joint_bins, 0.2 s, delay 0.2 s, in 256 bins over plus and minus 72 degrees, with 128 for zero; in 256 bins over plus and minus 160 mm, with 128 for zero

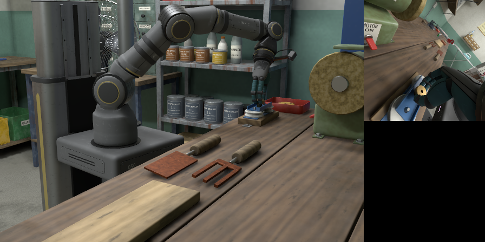R joints -32 38 35 70 -44 108 141, 378 294 63, 0 0 -100, 23 -97 0, 21, tips 14 23 104, 18 57 105, 4 57 105. Torso joints 393. Base. Camera 1025 -797 312, -64 73 -25, 75 66 0

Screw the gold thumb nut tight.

128 128 128 128 128 128 128 24 127 115 131 129 137 131 129 132 130 128 128 128 128
